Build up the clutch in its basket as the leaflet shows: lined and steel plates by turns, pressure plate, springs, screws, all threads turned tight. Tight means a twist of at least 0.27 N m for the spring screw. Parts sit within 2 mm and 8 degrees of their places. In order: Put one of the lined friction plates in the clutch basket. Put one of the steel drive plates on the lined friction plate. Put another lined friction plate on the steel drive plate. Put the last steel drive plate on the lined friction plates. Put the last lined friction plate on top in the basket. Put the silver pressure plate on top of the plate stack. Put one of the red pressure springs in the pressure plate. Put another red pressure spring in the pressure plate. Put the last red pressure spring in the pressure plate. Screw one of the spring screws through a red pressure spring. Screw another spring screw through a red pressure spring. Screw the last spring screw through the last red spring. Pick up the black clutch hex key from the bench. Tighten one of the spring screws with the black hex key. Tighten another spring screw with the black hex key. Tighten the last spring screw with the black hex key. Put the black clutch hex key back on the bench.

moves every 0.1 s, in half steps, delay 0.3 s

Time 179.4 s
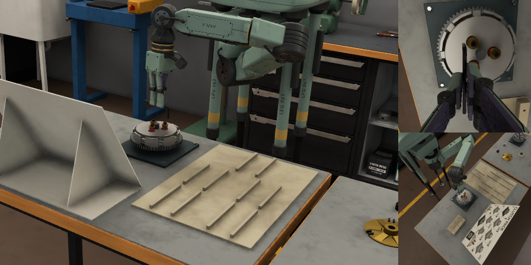C522 R473629622496600495442493419005e565580617

R488506484502500499500
R489508486
R495510491
R498510497
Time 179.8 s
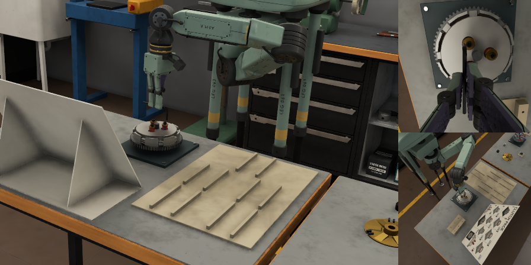C522 R471630620497600496442495419005e563580616

hold
hold
hold
R509500506500534500500
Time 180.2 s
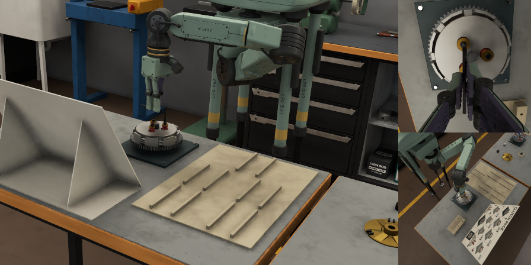C522 R471632619497600496442495419005e562581616

R517500516500570500500
R524500516500586500500e515552482
R527502514499588498500e515556482
R528502509499586498500e514554485
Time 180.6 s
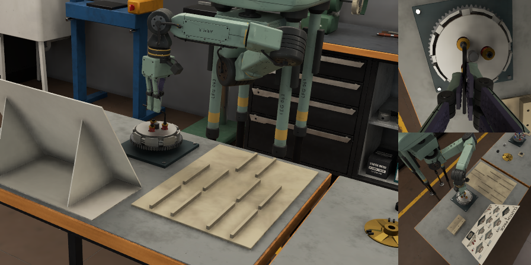C522 R472632620496600497425495434005e564584615

R529500506501588497500e520532495
R529500499502588499500e524516504
R530502496500588500500e529500513
R529502490499586498500e529498513
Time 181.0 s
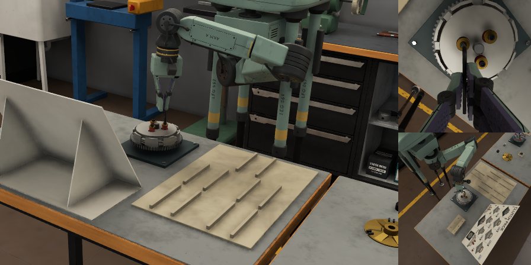C522 R478632623495600500401495490005e567594612

R527502486499588498500e523498512
R525502483499588498500e520492514
R523502479500588500500e518496510
R518502475499586498500e511494507
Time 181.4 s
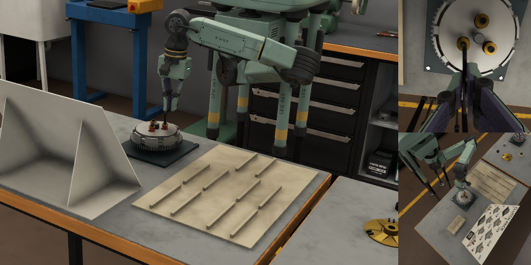C522 R483632621495600503414495550005e573595614

R514502473500588500500e507490508
R509502472499588498500e499492503
R506502471498588501500e496496500
R500502469498588501500e490502495
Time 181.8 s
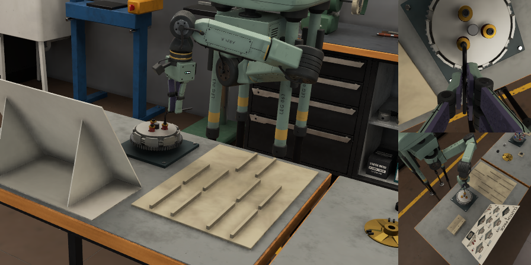C522 R487632617498600505452494588005e576594616

R497502472498588501500e488496496
R490500471497588499500e480490494
R486500473497588499500e478486495
R483502475500588500500e476492491
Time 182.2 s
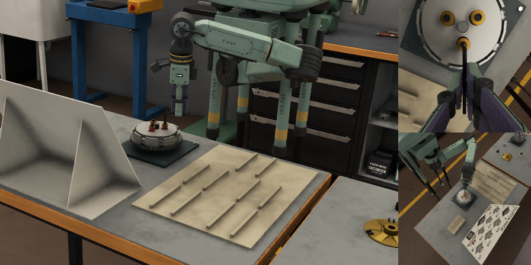C522 R488632611500600506513494599005e575594616

R480502479498588501500e475508485
R478502483498584501500e474502488
R478502487498572501500e481492495
R480502491498562501500e482496494
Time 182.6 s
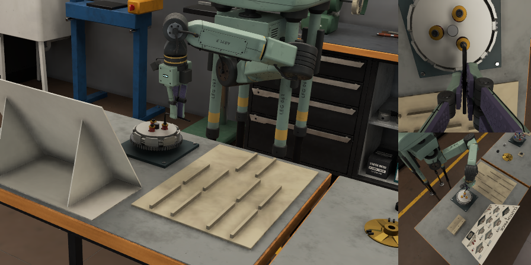C522 R485632606504600505568494573005e571592614

R481502492498554501500e482508490
R488502496501534502500
hold
hold
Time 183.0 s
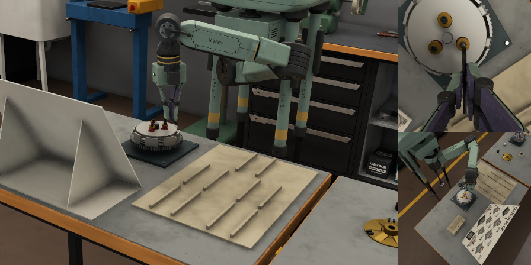C522 R481632604505600502595494530005e565592612

R497500499498504501500
R497500499498500501500
R503500501498484501500
R508500502498470501500
R508498502500474500500
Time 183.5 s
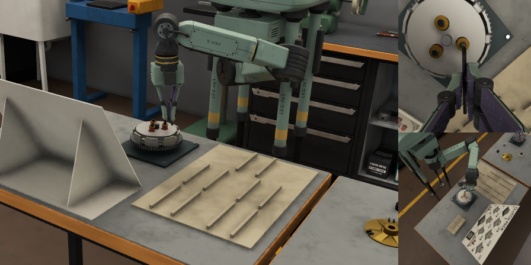C522 R481632604505600502597495525005e565593611

R505496501500488500500
R501486502
R501478502500492500500
R508482505500460500500
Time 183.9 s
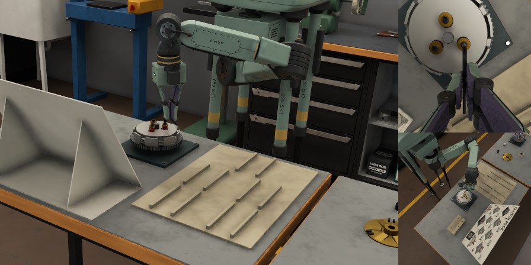C522 R482632604504600502592495538005e567592612

R514494508500422500500
R515500514500396500500
R511500522500386500500e524468528
R504500526500384500500e518476522
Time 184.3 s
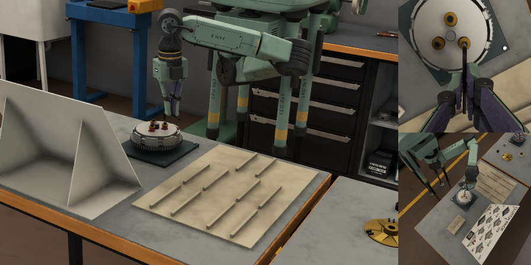C522 R483629605504600503578495563005e569587615

R498500527500382500500e513492511
R489500528500384500500e506484510
R482500527501386502500e499490505
R474500527501384502500e491500496
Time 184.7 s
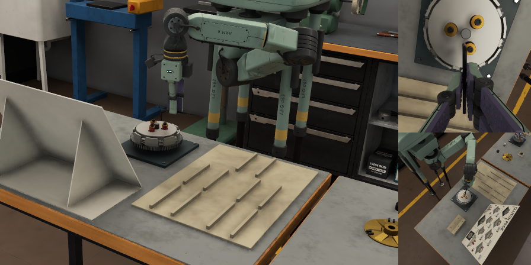C522 R484629610501600504507496600005e572582620

R468502524501386502500e483508487
R461502517500384500500e470512478
R456500512502382499500e461510477
R453500503500384500500e455522471
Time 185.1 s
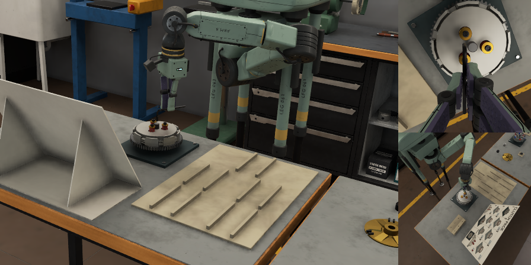C522 R480629615497600504433495574005e571581619

R449500496500382500500e449524470
R447500490500380500500e446510476
R449500482500378500500e447496485
R455500476498386501500e452502487
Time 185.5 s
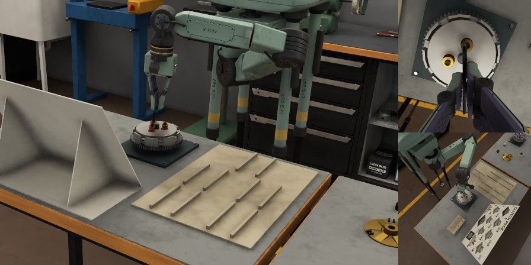C522 R471629616495600501401495511005e564583615

R460502473498394501500e457498491
R472502477498426501500e471492499
R488500488498464501500
hold
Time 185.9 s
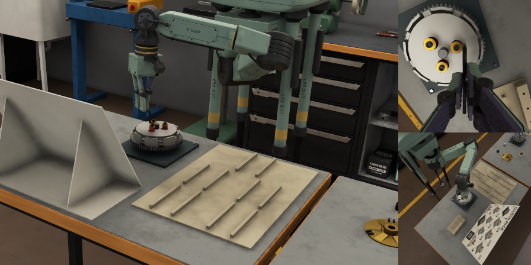C522 R461629612496600497425496434005e553585611

hold
R501500502
R505502509502500499500
R511502514
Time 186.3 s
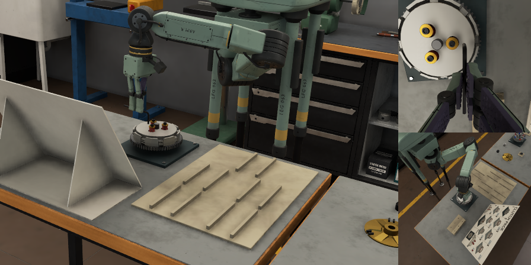C522 R459629610497600496443495418005e550584611

R512504516502500496500
R509506515
R506510510
R502512503
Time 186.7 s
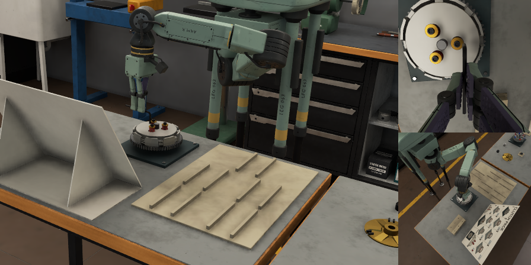C522 R460630612497600496444496418005e551584611

hold
hold
hold
R510500508500536500500
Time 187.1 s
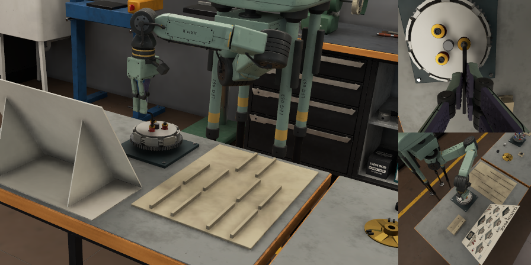C522 R461632614499600497443497418005e551584611

R518500517500570500500
R523500519500588500500
R525500515502588499500e516548483
R527500510502586499500e515546486
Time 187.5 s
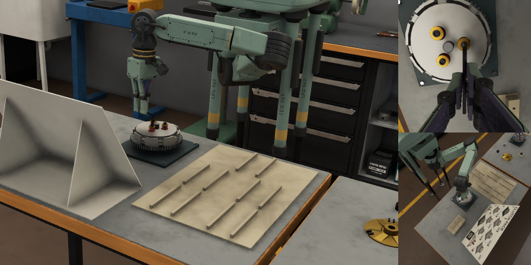C522 R462632615498600497431497428005e552585611

R529500506502586499500e525518499
R529500501502586499500e528508504
R528500497499586498500e530496510
R528502492499588498500e526502508
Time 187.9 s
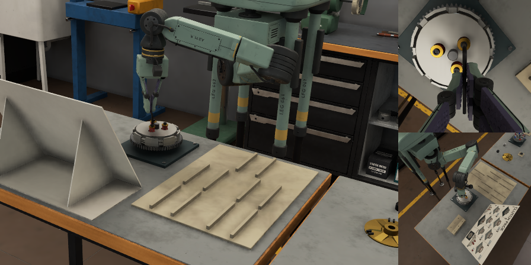C522 R468632618496600500401496490005e557594609

R528500488499588498500e527496510
R525500483500588500500e522506505
R521500480500586500500e520496509
R519500477499588498500e514494508
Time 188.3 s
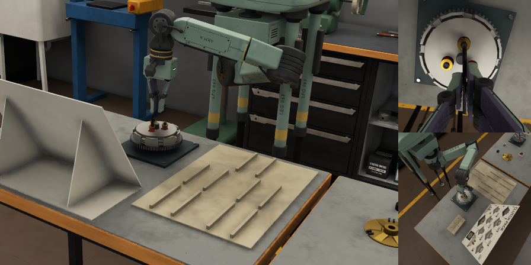C522 R474632617497600501409497542005e562594610

R515500475499588498500e511490507
R511502472500590500500e507496503
R506502471500588500500e502492503
R501502471497588499500e492504495
